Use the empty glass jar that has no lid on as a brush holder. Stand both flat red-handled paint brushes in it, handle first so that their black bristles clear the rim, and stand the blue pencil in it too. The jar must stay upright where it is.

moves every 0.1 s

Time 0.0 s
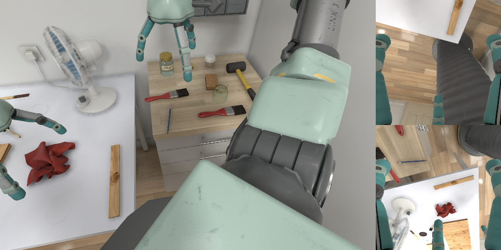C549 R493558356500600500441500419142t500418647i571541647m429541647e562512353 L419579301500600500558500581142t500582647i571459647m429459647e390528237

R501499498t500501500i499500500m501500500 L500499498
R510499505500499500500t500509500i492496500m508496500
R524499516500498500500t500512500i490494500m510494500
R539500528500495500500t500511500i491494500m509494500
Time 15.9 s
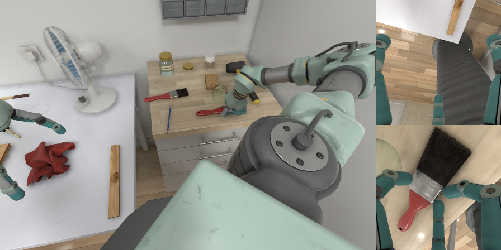C549 R550652401495596528515529405040t500450642i515509632m485509632e593557340 L418579301500600500558500581142t500582647i571459647m429459647e389528237

R503499499
R506499500
R507499500
hold
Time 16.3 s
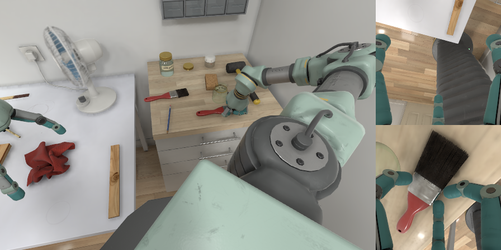C549 R551652401495596528515529405040t500450642i515509632m485509632e594557340 L418579301500600500558500581142t500582647i571459647m429459647e389528237

hold
hold
hold
Rt500493501
hold
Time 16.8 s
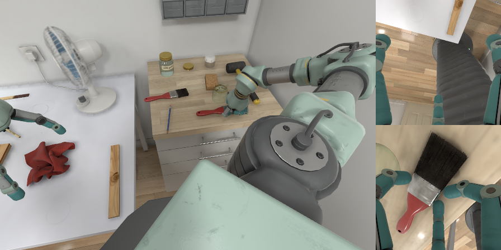C549 R552652401495596528515529405042t500446642i515509632m485509632e594557339 L418579301500600500558500581142t500582647i571459647m429459647e389528237

hold
Rt500498501
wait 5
R501502499t500499500e493496508
R501505499
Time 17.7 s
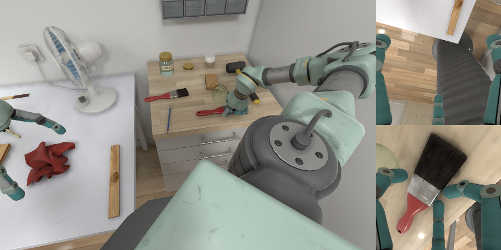C549 R552652401495596529515529405045t500442644i515509632m485509632e594556340 L418579301500600500558500581142t500582647i571459647m429459647e389528237

R501508499500500499500
R500508499
hold
hold
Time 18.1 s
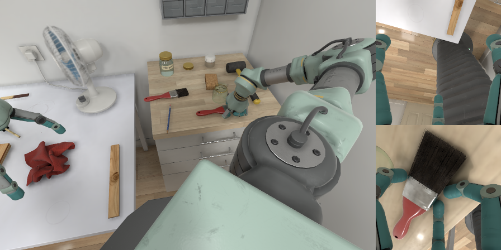C549 R552655401496596528515529405045t500442644i515508632m486509632e592555342 L418579301500600500558500581142t500582647i571459647m429459647e389528237

R500500498
hold
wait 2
Rt500511500
Rt500524501
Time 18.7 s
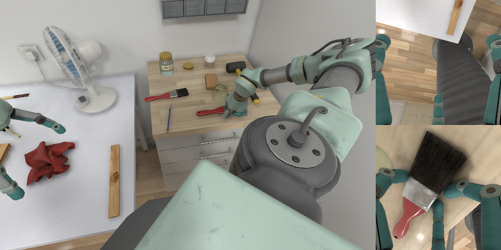C549 R552655402496596528515529405043t500445644i515509632m486509632e592555342 L418579301500600500558500581142t500582647i571459647m429459647e389528237

Rt500527500
Rt500527499
Rt500527498i500496500
Rt500528497i500494499
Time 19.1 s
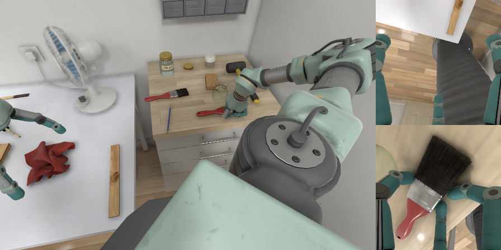C549 R552654402496595530515530406042t500453647i514515633m486514634e592555342 L418579301500600500558500581142t500582647i571459647m429459647e390528237

R502502497499500500500t500528497
hold
Rt500506499
R502503496
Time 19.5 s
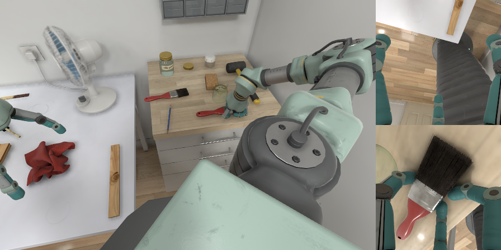C549 R552654402495595529515530406042t500453649i514515633m485514633e592555342 L418579301500600500558500581142t500582647i571459647m429459647e390528238

hold
Ri501495500m500496500
Rm500498500
hold
R501499499
R502487497
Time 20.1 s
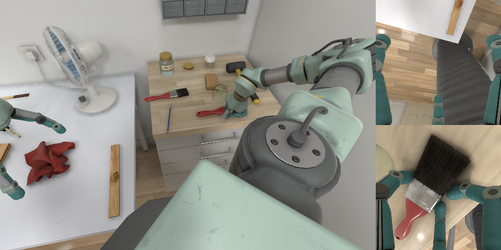C549 R552654402495596529515529406042t500451648i514513633m485512633e592555342 L418579301500600500558500581142t500582647i571459647m429459647e390528238

R502472496
R501458495
R501453494t500508499
R501464494t500507499
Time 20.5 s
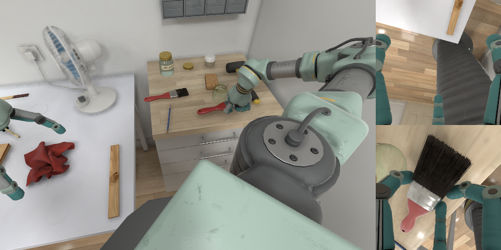C549 R552645400496596528515529405042t500452648i515512633m485513634e596553337 L418579301500600500558500581142t500582647i571459647m429459647e389528237

R500478496m501496499
hold
hold
hold
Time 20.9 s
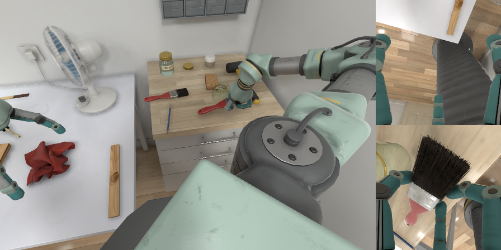C549 R552640400496596528515529405042t500452648i515512633m485513634e598552336 L418579301500600500558500581142t500582647i571459647m429459647e389528237

hold
R500484499
R500469500500498500500
R499458503500487500500
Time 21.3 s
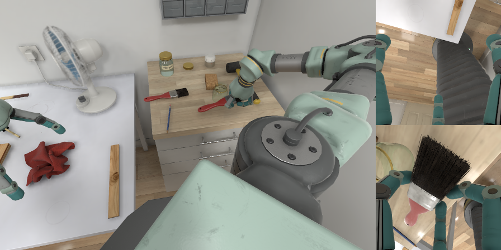C549 R552635400495596528516529406042t500452648i515512633m485513634e598552335 L418579301500600500558500581142t500582647i571459647m429459647e389528237

R499455506500473500500
R499458508500462500500e504493495
R499462509500456500500e501496498
R498466510501453500500
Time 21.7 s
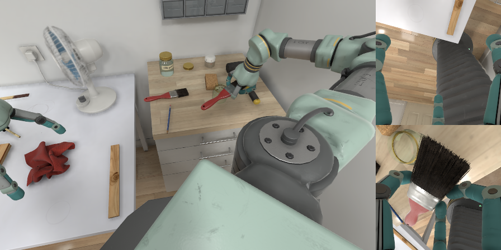C549 R551623403485596524551528419042t500452648i515512633m485513634e600549332 L418579301500600500558500581142t500582647i571459647m429459647e389528237

R497468512502452499500
R496469513506452496500
R495470514510453494500
R495471514514454493500
